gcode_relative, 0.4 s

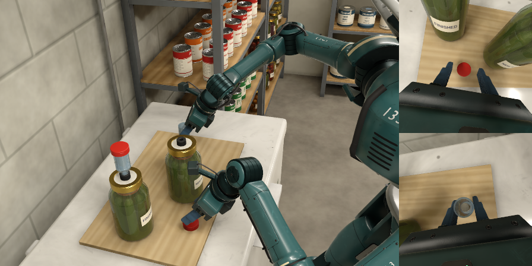R 555 -329 71, 56 -11 -82, -19 -98 0, 33. L 516 -4 69, 56 -28 -78, -45 -89 0, 58. Base. Camera 465 723 797, 3 -82 -57, -100 0 -5

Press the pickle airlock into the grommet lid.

T1 G91 G1 X0.0 Y0.1 Z15.1 A0.0 B0.0 C0.0 S0.2
